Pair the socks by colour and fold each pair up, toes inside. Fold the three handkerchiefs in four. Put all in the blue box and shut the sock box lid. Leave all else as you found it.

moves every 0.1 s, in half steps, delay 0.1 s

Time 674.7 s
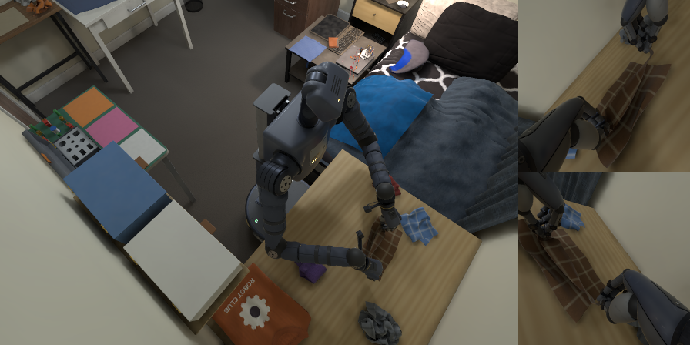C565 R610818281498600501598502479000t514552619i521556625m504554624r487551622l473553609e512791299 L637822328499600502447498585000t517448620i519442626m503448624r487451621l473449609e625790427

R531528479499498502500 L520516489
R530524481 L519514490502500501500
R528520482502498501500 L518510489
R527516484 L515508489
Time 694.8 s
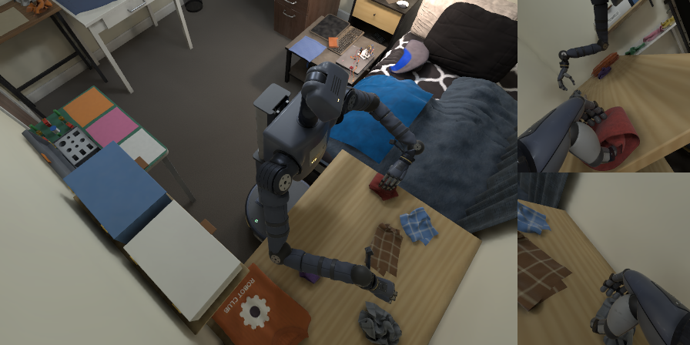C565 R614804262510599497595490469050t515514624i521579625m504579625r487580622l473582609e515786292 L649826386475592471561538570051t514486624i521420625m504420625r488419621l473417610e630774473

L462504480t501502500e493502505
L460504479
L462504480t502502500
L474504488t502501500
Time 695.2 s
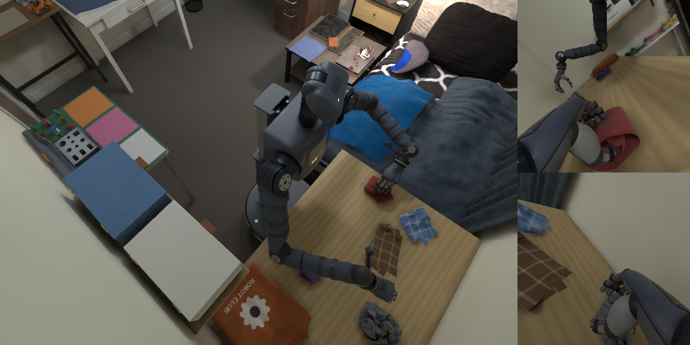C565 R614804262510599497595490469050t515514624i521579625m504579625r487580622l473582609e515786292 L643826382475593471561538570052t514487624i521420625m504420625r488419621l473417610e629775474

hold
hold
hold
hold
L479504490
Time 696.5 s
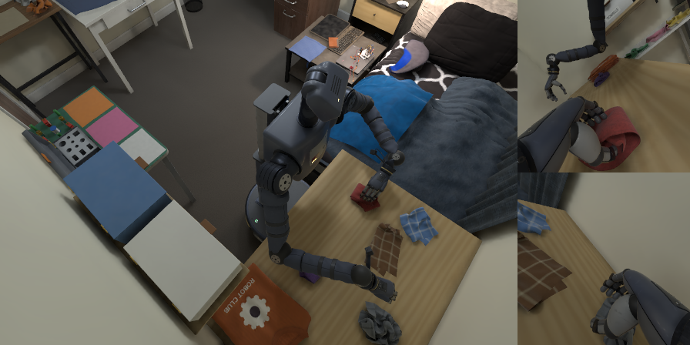C565 R614804262510599497595490469050t515514624i521579625m504579625r487580622l473582609e515786292 L623826372475592471560538570051t515486625i521420625m504420625r488419621l473417610e625779473

L448506474
L450506475
L450506475499498502500t501502500e492512491
L450506475
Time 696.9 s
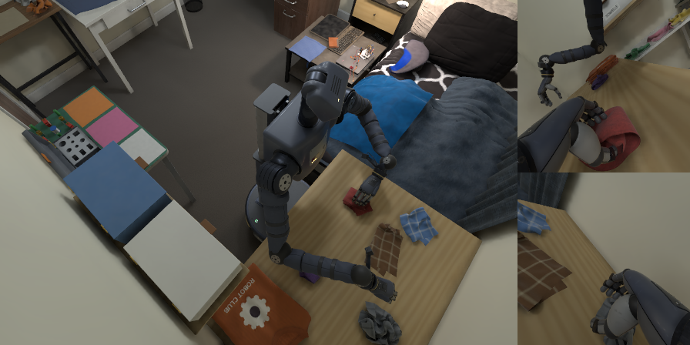C565 R614804262510599497595490469050t515514624i521579625m504579625r487580622l473582609e515786292 L612826365476593471560537571052t515487624i521420625m504420625r488419621l473417610e623782470

L453506475499498502500
L453506475
L453506475
L456506478500498503500
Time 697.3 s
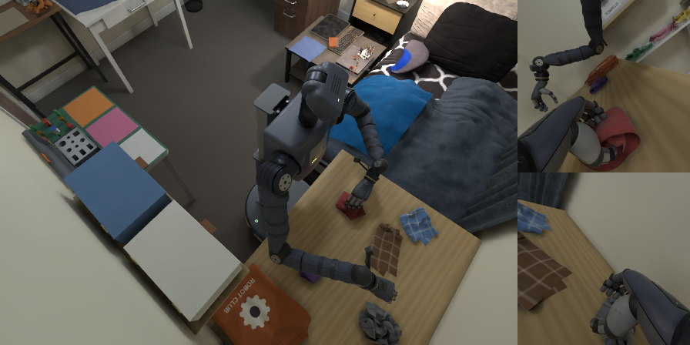C565 R614804262510599497595490469050t515514624i521579625m504579625r487580622l473582609e515786292 L602826360477593470559538572052t515487624i521420625m504420625r488419621l473417610e621786467

L457506479
L459506480
L459506480
L463506482499498502500
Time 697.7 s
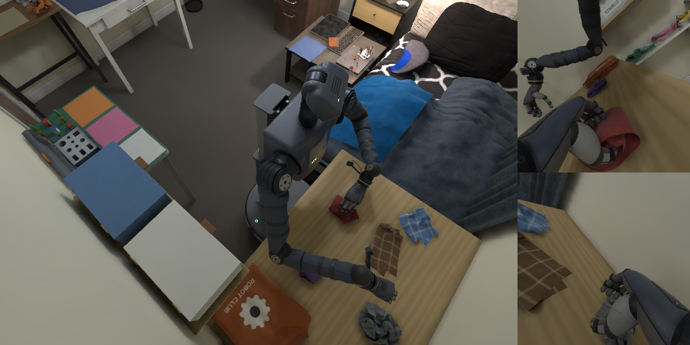C565 R614804262510599496595490469050t515514624i521579625m504579625r487580622l473582609e515786292 L595826356477593471558538572052t515487624i521420625m504420625r488419621l473417610e619788464

L466506484
L469506487
L471506488
L474508488
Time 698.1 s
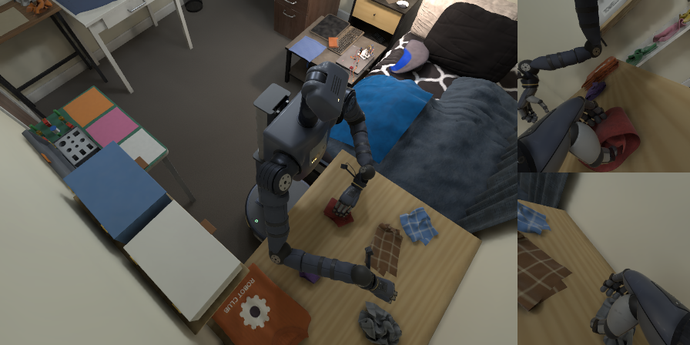C565 R614804262510599496595490469050t515514624i521579625m504579625r487580622l473582609e515786292 L588826352477593470557538573052t515487624i521420625m504420625r488419621l473417610e616791461

L477508490
hold
Lt502502501
L497506500
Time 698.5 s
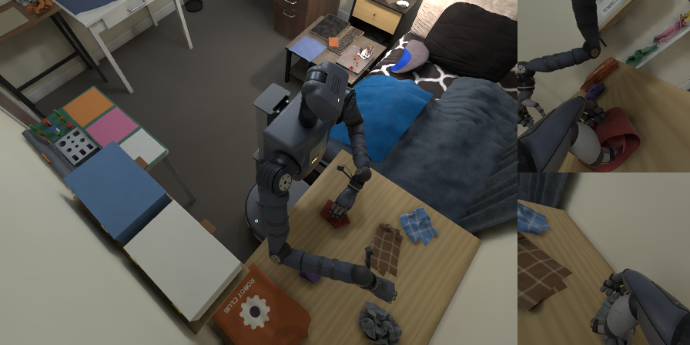C565 R614804262510599497595490469050t515514624i521579625m504579625r487580622l473582609e515786292 L584826350477593470557538573052t515486624i521420625m504420625r488419621l473417610e615793459

hold
L497506500
R502500501 L500494503500498500500
R505502504 L503478505503496500500
R506502505500502500500 L506464508503496500500
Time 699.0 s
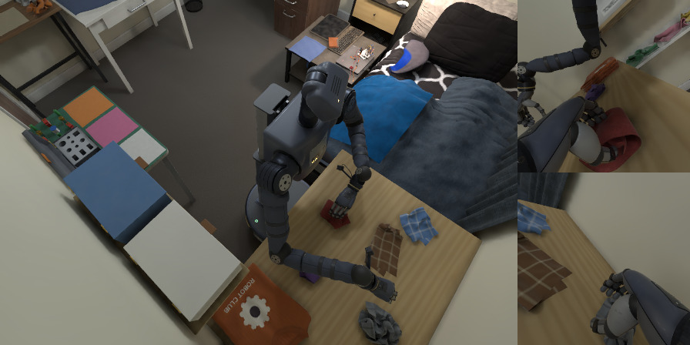C565 R614804262510599497595490469050t515514624i521579625m504579625r487580622l473582609e515786292 L584824351477593470557537573053t516488625i521420625m504420625r488419621l473417610e615793459

R508502507t500501500i500499500m500499500r500499500l500499500 L512456508503496497500t499501499r500502500l500502500
R509502508500502500500 L515460507505494497500t499493499i500504500m500502500r500506500l500506500
R509502508500502500500 L518466507505490497500t499498499i500501500m500501500r500501500l500500499
R509504508 L524470502505484497500t500494500i500504500m500502500r500505500l500504500
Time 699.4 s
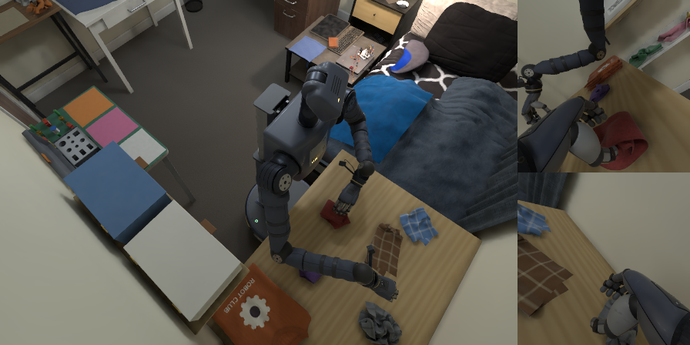C565 R616805263510599497594490467048t515515624i521578625m504578625r487579622l473581609e516786294 L587815353481594473553533578048t516485624i521422625m504421625r488423621l473421609e618791461

R509504508502502501500 L530472499508478497500t499501500i500499500m500499500r500497500l500497500
R510504506 L538474493508476497500
R512506508500502503500 L544474488508474497500
R512508508 L553478485508474497500t500501500i500499500
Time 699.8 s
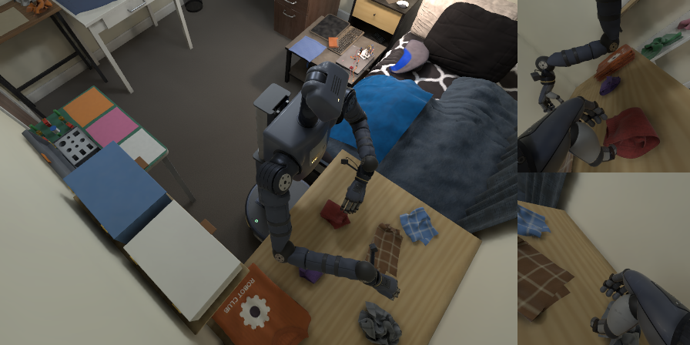C565 R618805265509600497594491466048t515515624i521578625m504578625r487579622l473581609e518787294 L594810352487596475541528587049t515485624i521422625m504421625r488421621l472419609e618790460

R511506509500502503500 L557480483510474495500
R512506510 L561484481510472495500
R515508510502502501500t500501500r500499500l500499500 L563488483508472497500t500499500r500502500l500502500e504506471
R513508509i500499500m500499500 L563494485510472498500t500494500i500503500m500502500
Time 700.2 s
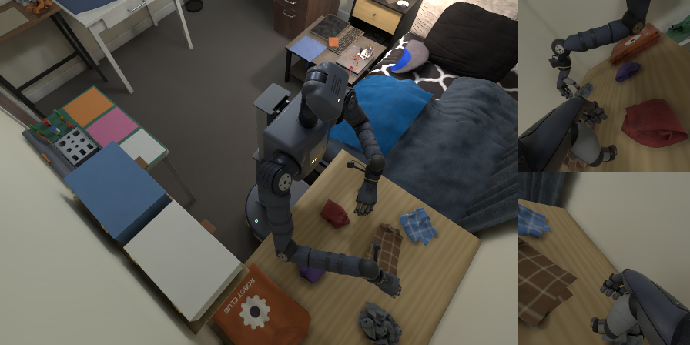C565 R621807267507600498593493465048t515515624i521578625m504578625r487579622l473581609e522787295 L610806348495598481520520596050t515485624i521421625m504420625r488420621l472419609e621791454

R513506509500502500500 L562498490510472498500t500499500i500502500
R514506512500502503500 L563500494507472498500t500494500i500503500m500502500
R514506512500502503500 L565500495506470500500t500502500i500499500
R514506512 L564500497506472500500t500502500i500499500
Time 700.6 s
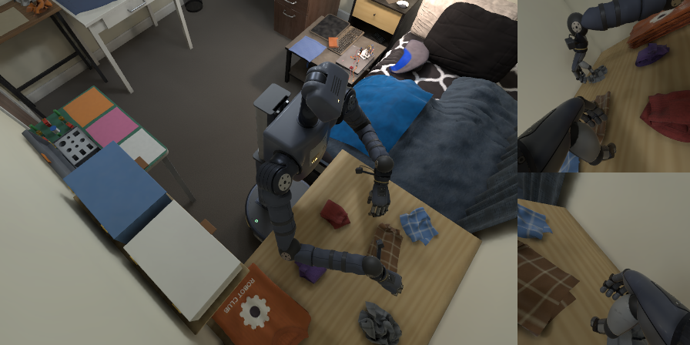C565 R623809269505600498593494464046t515516624i521577625m504577625r487578622l473580609e524787296 L622806346499599486502514599043t515481624i521424625m504423625r488422621l472420609e622791451

R514506512502502501500 L564500499506474500500i500499500
R513506509 L562502501506474500500
R512506508500502500500 L562504501506474500500
R512504510500502500500 L560504501506478500500
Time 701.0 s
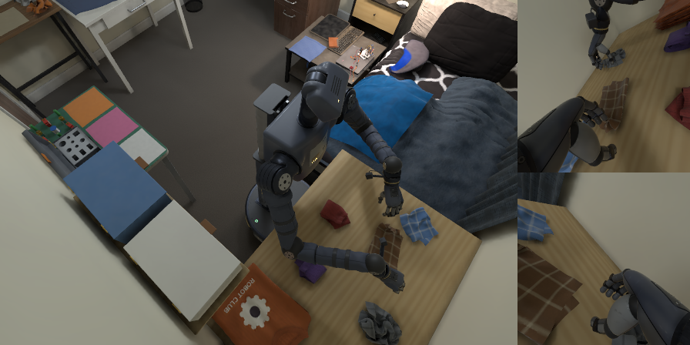C565 R627810272505600498592495462046t515516624i521577625m504577625r487578622l473580609e528788298 L638806346501600491479509597046t515484624i521423625m504423625r488422621l472420609e624790448

R512504510 L556504503506480500500
R510504506500502503500 L551504502503480500500
R508504507 L546506502503482500500
R508504507 L540506503503486500500
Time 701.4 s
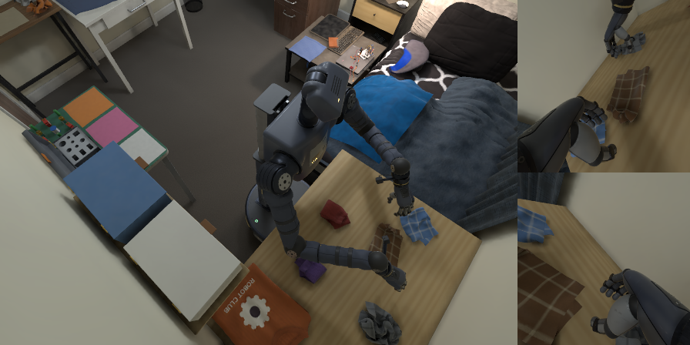C565 R629811273503600498592496461046t515516624i521577625m504577625r487578622l473580609e530788299 L649807347502600494465506593046t515484624i521423625m504423625r488422621l472420609e626789445

R506504505 L533504502503488500500
L518502500
R502500501 L504500501
hold
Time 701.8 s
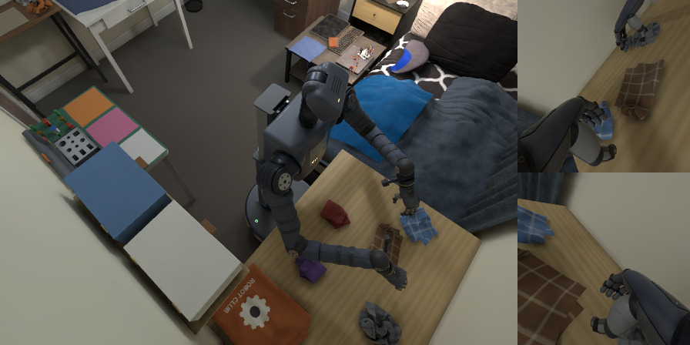C565 R630812274503600499592496461046t515516624i521577625m504577625r487578622l473580609e531788300 L654808347502600496460505591046t515484624i521423625m504423625r488422621l472420609e627789444

hold
R505496512502496501500r500499500l500499500 L503500508
R512494526500490503500t500505500i500498500m500499500 L508500515
R517492536499484504500t500501500i499500500m501500500l500499500 L510500522500502500500
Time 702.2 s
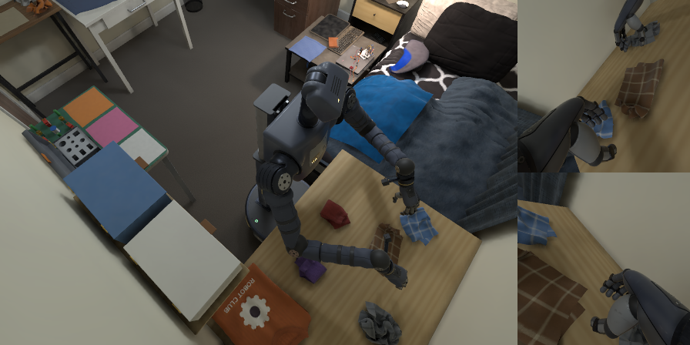C565 R631811276503600499593497463046t515516624i521577625m504577625r487578622l473580609e532788300 L654808348502600496460505591046t515484624i521423625m504423625r488422621l472420609e627789445

R520492541500482506500t500505499i500497500m500498500 L513500527500504500500
R523494546502480507500t500499500i500500501m500499500 L515498529500504500500
R525496551502478507500i501500500 L516498530500504500500
R528494553502476507500i500501500m500501500 L515500531500504500500
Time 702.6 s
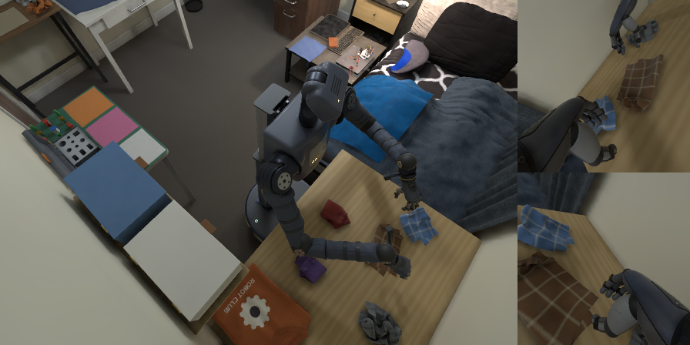C565 R636810287498600499598502479042t515519624i521576626m504576625r487577622l473579609e538785301 L658808355502600495462505593046t515484624i521423625m504423625r488422621l472420609e628787452

R528496556502474507500e531482498 L514500533500504500500
R528496556502474507500t500499500e529474491 L514500533500504500500
R531498556502472507500t500501500i500499500r500499500l500499500e535476499 L515500531500504500500
R531500556502472507500m500499500 L515500529500504500500
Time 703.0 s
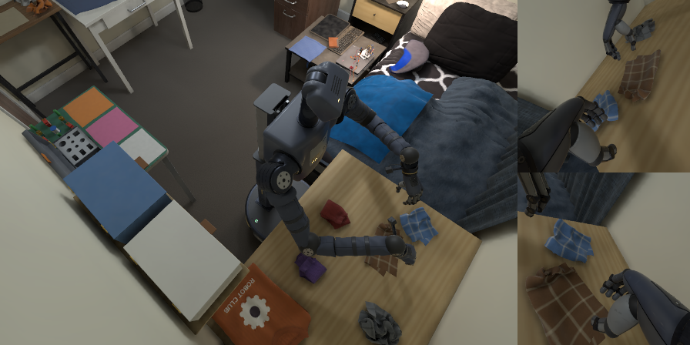C565 R641809298493600500600507496044t515518624i521576625m504577625r487577622l473579609e544782300 L661808361502600495465505593046t515484624i521423625m504423625r488422621l472420609e628785458

R530504554499474507500r500499500l500499500 L513500527500504500500
R529506552499474507500 L512500526500504500500
R528506550499474507500 L510500525
R526510546499476507500 L509498521500502500500
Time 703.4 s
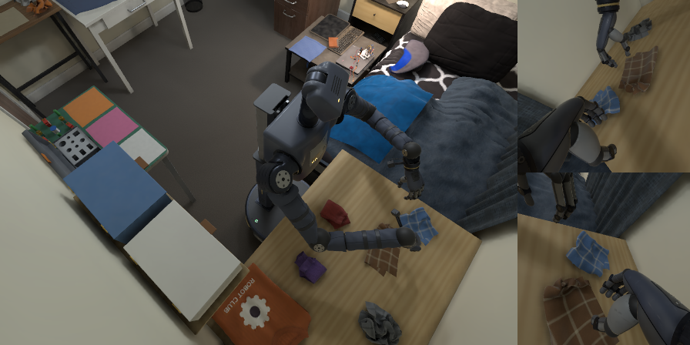C565 R648810309487599497598513517042t515519624i521575625m504576625r487576622l473578609e553778303 L664808367502600495468505595046t515484624i521423625m504423625r488422621l472420609e628782464

R524512542499478507500 L507500519500504500500
R521512537498480506500t500499500 L507500516
R519512533499482504500 L507500514500502500500
R516512527499484504500 L504500511500502500500
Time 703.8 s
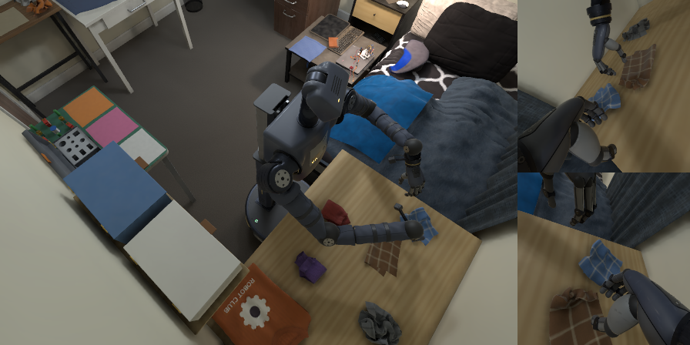C565 R653813319482598493592519534042t515518624i521575625m504576625r487576622l473578609e563773309 L666808372502600495470505595046t515484624i521423625m504423625r488422621l472420609e628779468

R513508522500488503500e520482507 L503500508
R506504511499494502500
hold
hold
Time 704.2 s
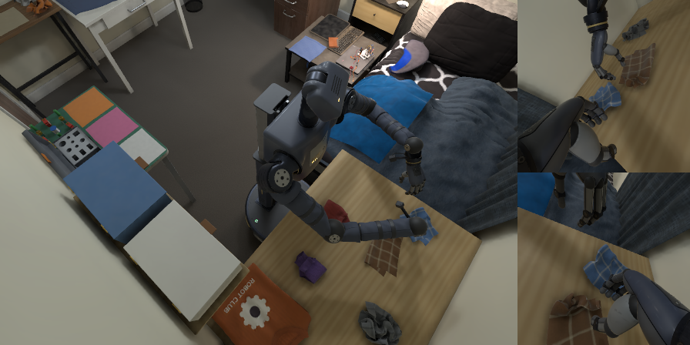C565 R655814322481598491589521539043t515518624i521575625m504576625r487576622l473578609e566770310 L666808373502600495470505595046t515484624i521423625m504423625r488422621l472420609e628779469

hold
R500500500
R500502500
R500510500
R502522501e498498496
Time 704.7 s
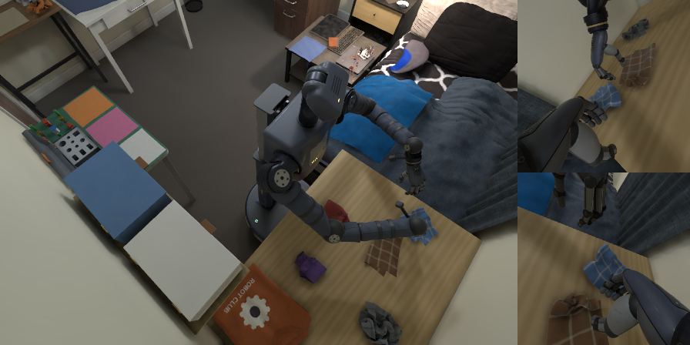C565 R655815322481598491590521539043t515518624i521575625m504576625r487576622l473578609e566771310 L666808373502600495470505595046t515484624i521423625m504423625r488422621l472420609e628779469

R502532501e498496493
R500534500e497500497
R500532500e499502502
R500526500e500502500
